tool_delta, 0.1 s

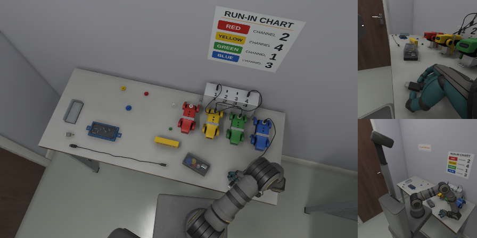R 246 1246 185, -54 77 -35, -54 0 84, 16, tips 14 19 91, 14 59 91, 5 36 62. Base. Camera 1245, 0 92 38, 100 0 0

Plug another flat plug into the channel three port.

R499500503500500500495t500504499i501496500m500500500
